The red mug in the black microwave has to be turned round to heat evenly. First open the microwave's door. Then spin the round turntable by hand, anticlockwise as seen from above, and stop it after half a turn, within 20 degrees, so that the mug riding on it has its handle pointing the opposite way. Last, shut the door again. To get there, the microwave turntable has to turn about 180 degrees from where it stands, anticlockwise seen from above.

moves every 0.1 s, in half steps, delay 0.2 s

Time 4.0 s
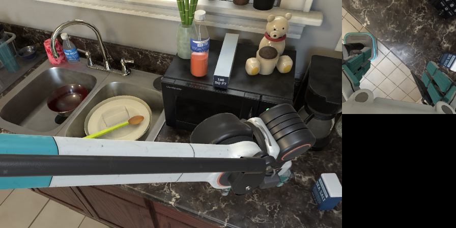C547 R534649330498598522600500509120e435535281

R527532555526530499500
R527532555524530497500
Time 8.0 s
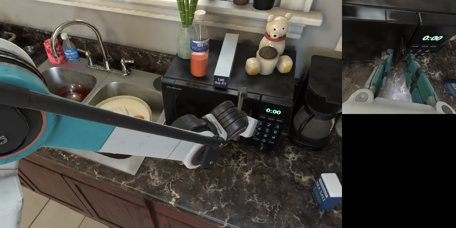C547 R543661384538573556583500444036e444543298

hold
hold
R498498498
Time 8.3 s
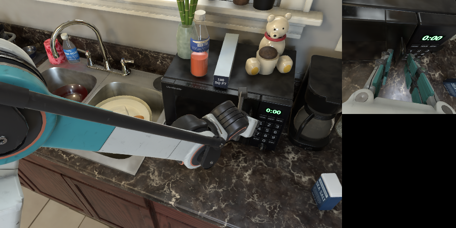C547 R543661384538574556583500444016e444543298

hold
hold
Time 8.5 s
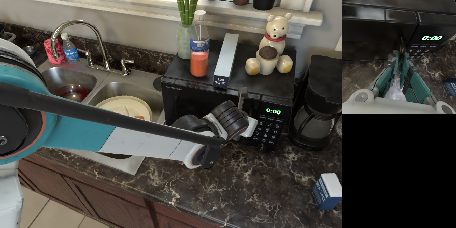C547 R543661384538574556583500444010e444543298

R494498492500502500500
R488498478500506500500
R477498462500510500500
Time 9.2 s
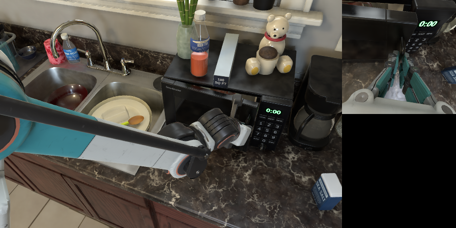C547 R536661373545573551575499434010e438539293

R422498424500522502500
R415498430500522502500
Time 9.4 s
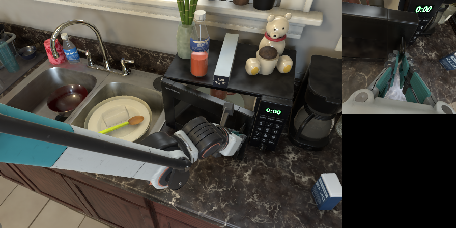C547 R529661364550573547569500428010e431535289

R411498436500522502500
R405498442500520502500
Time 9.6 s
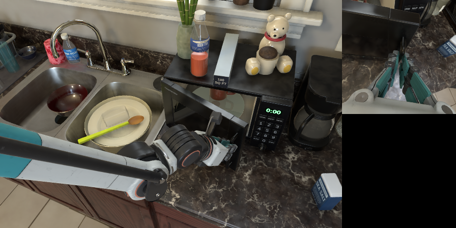C547 R517661355555573541560500420010e424533286

R403498450500520502500
R399498458502520500500
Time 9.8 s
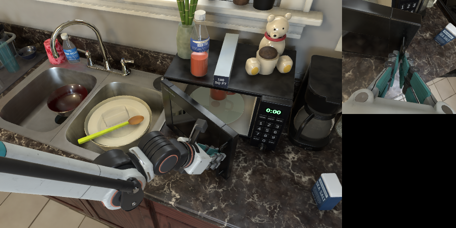C547 R507661349558573536553499416010e417531282

R397498466502518500500
R395498472500518502500
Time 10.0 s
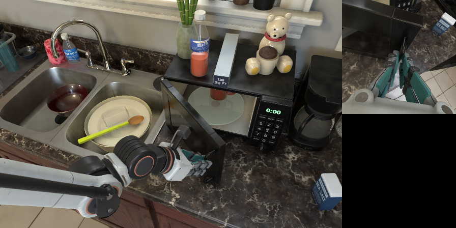C547 R499661346560573532548499412010e410529278

R392500480502518504500
R392500488502516502500
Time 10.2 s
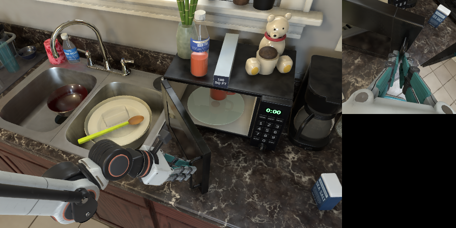C547 R488661343563573527540499409010e404529273

R392500496502516502500
R394500504502516502500
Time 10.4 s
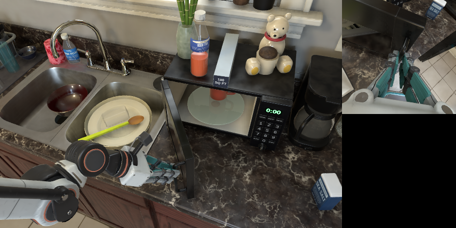C547 R473661342565573521532499405010e401529269

R396500512502514504500
R402500518502514504500
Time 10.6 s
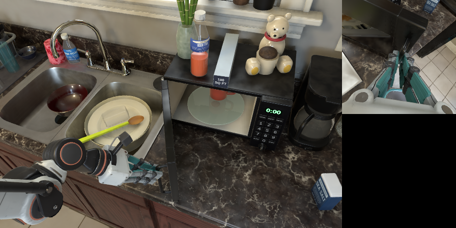C547 R464661343567572517526499404010e400529267

R410500522500512504500
R426500522502510502500
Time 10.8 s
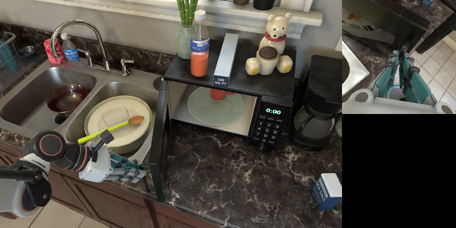C547 R453661345567573513520499402010e401529269

R450500517502506502500
R472500509502504504500
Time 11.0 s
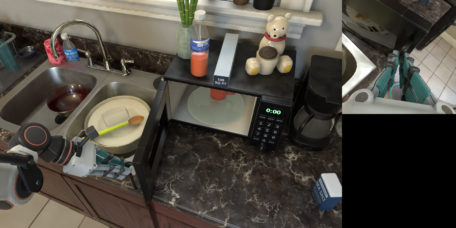C547 R443660348568572510515500401010e401529273

R488500502
hold
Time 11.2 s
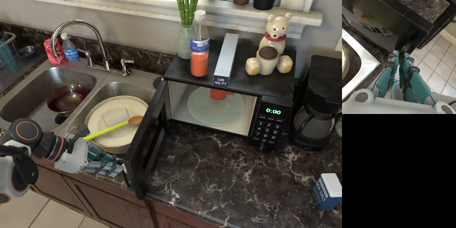C547 R441660349568573509514500401010e401529274

hold
R500498498500500500500
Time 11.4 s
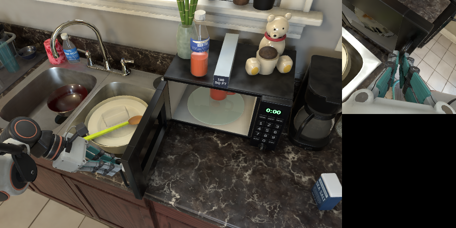C547 R440660349568573510514500401010e401529274

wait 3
R500498498500500500520
hold
hold
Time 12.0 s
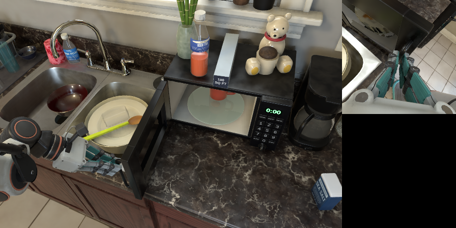C547 R440660349568573510514500401010e401529274

hold
hold
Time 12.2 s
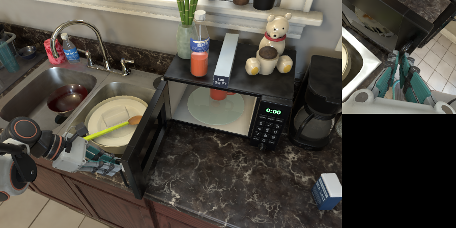C547 R440660349568573510514500401030e401529274

hold
hold
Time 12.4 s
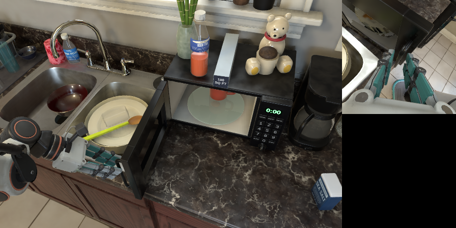C547 R440660349568573510514500401030e401529274

R486488496
R468476491
R456466493500498500500
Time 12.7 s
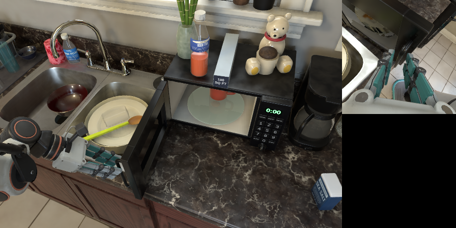C547 R439660349568573509514500401030e401529272

R456458503500496498500
R470452523500492494500
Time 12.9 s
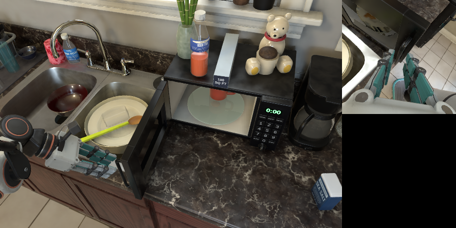C547 R433655349568573510515500401030e401529266

R487446546502488492500
R515446564504482490500
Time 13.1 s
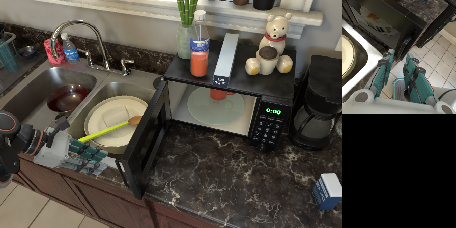C547 R430649352569571512518500402030e402529262

R538448577504478488500
R556452581504476486500
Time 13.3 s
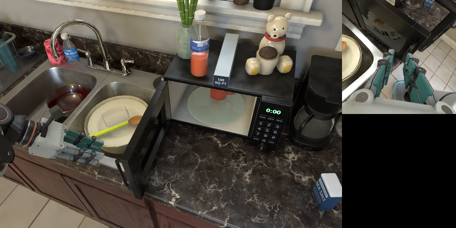C547 R431645358570569517523500403030e402529260

R566456581504476486500
R574460578506474488500
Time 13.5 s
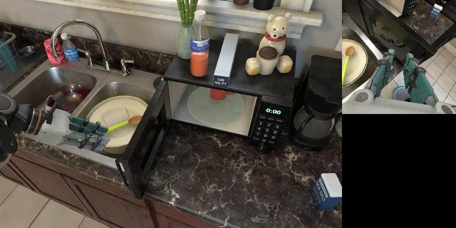C547 R437640367572566523531500405030e402529261

R579464572506472490500
R585466562506472492500
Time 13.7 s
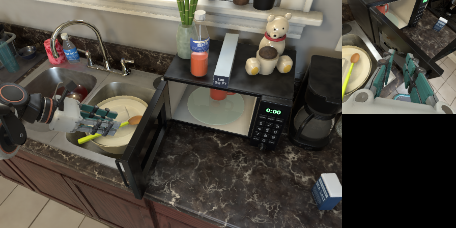C547 R447635378571562533542500409030e401529263

R591470556504470494500
R599478544504466494500
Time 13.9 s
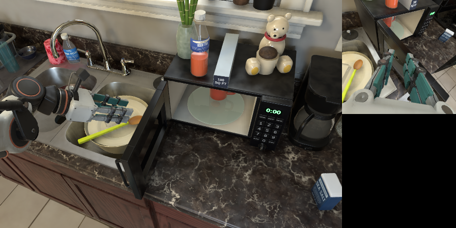C547 R454633383570560539549500413030e400529263

R603486534504464496500
R601502526502464498500
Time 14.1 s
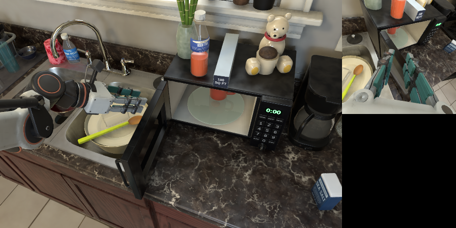C547 R464631388565559548560500420030e400529265

R598522524502464498500
R591540530502464498500
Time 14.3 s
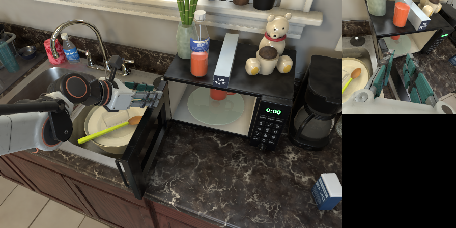C547 R475631391558559557570500429030e401529268

R583554532500464500500
R573562532500466500500
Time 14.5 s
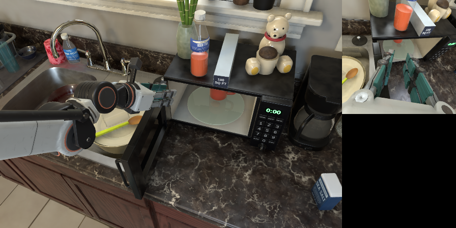C547 R485636395549558565579500439030e406529277

R561562531500468500500
R543550527500474500500
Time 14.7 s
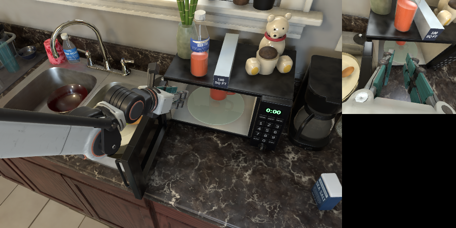C547 R495645400538558572588500453030e415531287

R528536519500482498500
R512518506500490498500
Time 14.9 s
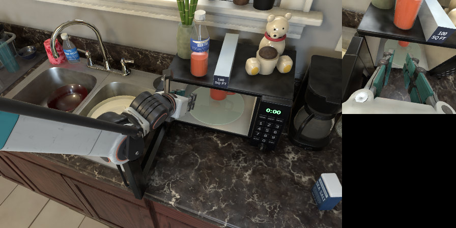C547 R499649403533558575592500460030e424534294

R504504500
hold
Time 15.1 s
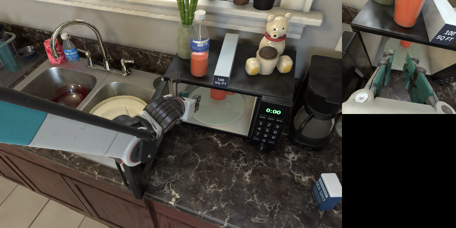C547 R500652404530558576593500464030e427536297

hold
R508514508500496500470
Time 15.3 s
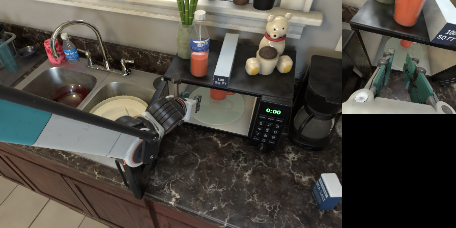C547 R500652404530558576593500464030e427536297

R518530522502490500500
R527542537506484498500
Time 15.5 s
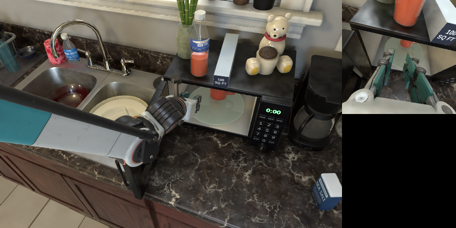C547 R501653405529558576594500465030e429537299

R531546547506480498500
R527550551508478498500
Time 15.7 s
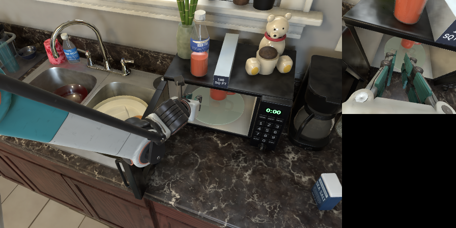C547 R504658409525556579596500470000e435541304

R517552554510480498500
R511554554510482498500
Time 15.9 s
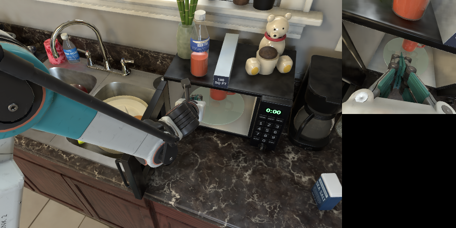C547 R508666417517553583598500480000e443547311

R505552556510484498500
R501548558508484500500
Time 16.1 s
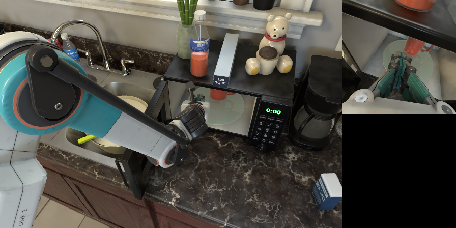C547 R509672423512549586599500487000e450555317

R497544564504486500500
R495536570500488500500
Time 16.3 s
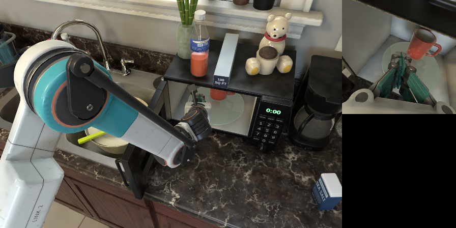C547 R509678430507547588600500493000e454562322

R492526574498488500500
R495518570494490500500
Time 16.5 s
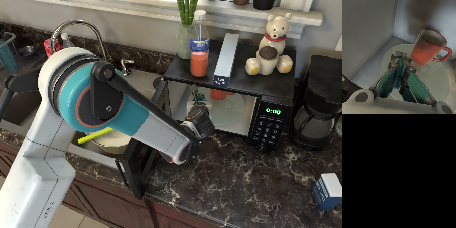C547 R509682439503547588600500497000e456568328

R495514562492492500500
R497512542
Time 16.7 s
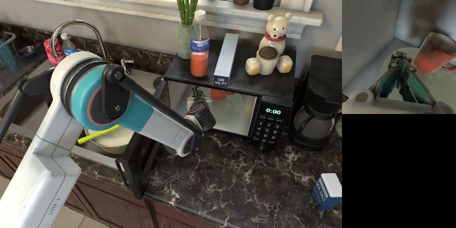C547 R509684445500549587600500500000e457572332

R498512522
R498512506500500500500
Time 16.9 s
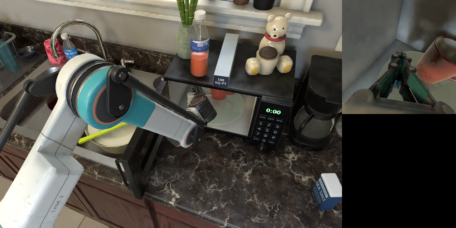C547 R508686450498551586600500502000e457575334

R500510498
R500504496
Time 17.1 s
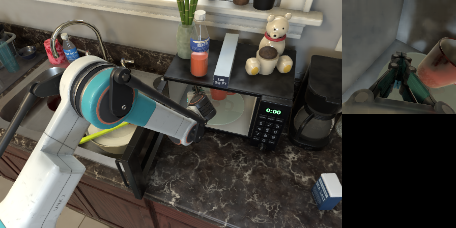C547 R508688452498551586600500502000e457576335

hold
R500502498
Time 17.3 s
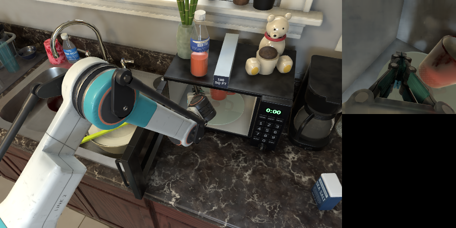C547 R508688451498551586600500502000e458577336

hold
R500502496
R494502478
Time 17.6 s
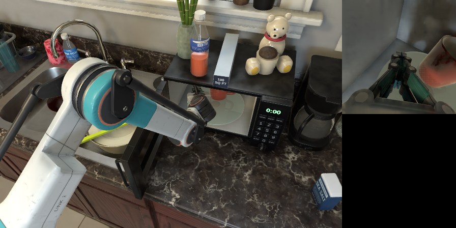C547 R508688451498551586600500502000e458577336

R489502456
R491502438500502500500
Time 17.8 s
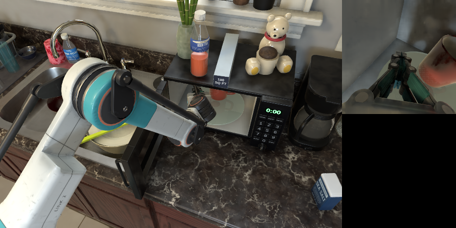C547 R507688449498550586600500502000e458576335

R499502430502504500500
R514502426502506498500
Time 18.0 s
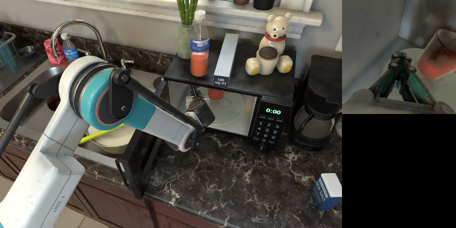C547 R506688442499549587600500501000e458574333

R526502429502506498500
R537502435502508500500
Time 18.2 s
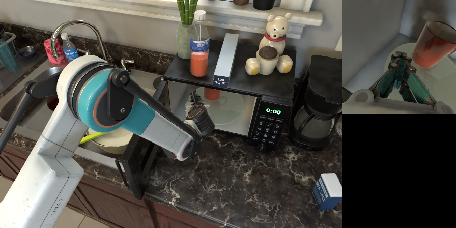C547 R508688434501548588600500499000e459572330

R547502443502510500500
R557502455502510498500
